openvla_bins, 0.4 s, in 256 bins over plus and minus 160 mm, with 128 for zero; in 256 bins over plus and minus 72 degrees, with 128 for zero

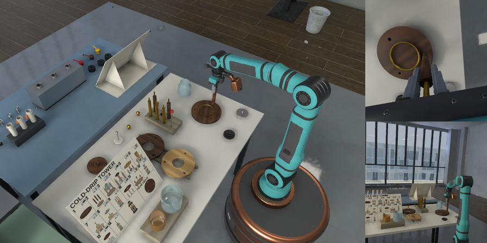R 196 -194 1761, -2 66 75, 55 -62 56, 21. Base. Camera 1340, 2 -66 -75

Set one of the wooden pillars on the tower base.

128 128 128 128 111 108 83 128 128 128
